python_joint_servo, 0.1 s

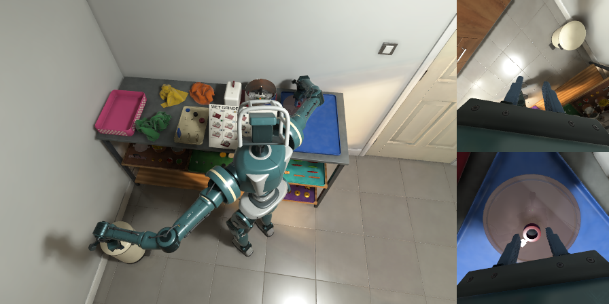R joints 64 80 -97 47 -70 64 -41, 319 -709 45, -1 0 -100, 7 -100 0, 51. L joints 77 102 -84 66 94 -86 39, 239 727 199, -1 0 -100, 96 -27 -1, 40. Torso joints 493. Base. Camera -403 509 1578, 42 -32 -85, -66 -75 -4
right.servo_j([1.113, 1.388, -1.695, 0.821, -1.225, 1.109, -0.718])
right.gripper.move(0.051)
left.servo_j([1.344, 1.774, -1.457, 1.158, 1.647, -1.494, 0.680])
left.gripper.move(0.040)
torso.move(0.493)
base.move(0.000, 0.000, 0.000)

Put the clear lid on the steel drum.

right.servo_j([1.074, 1.364, -1.700, 0.798, -1.194, 1.076, -0.730])
